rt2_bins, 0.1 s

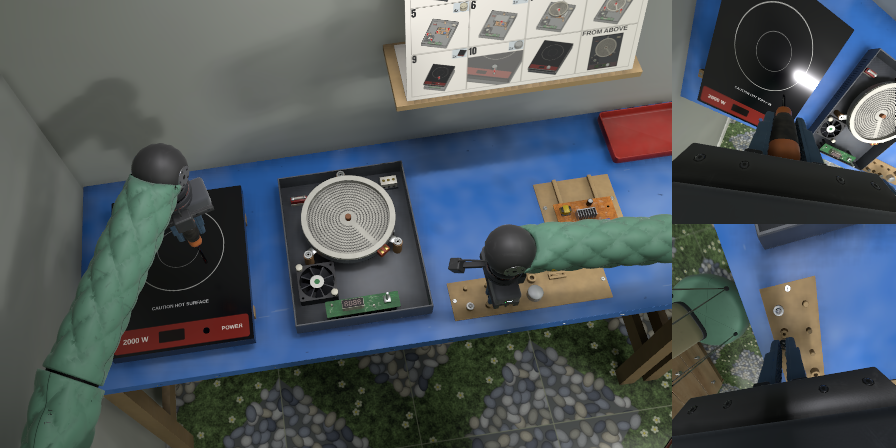R 556 -65 64, 0 0 -100, 99 -12 0, 8. L 770 470 246, 0 0 -100, 15 -99 0, 29. Base. Camera 105 317 1415, 46 -8 -89, -26 -96 -5

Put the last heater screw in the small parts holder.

0 129 128 128 128 128 128 242 128 128 128 128 128 128 255 128 128 128
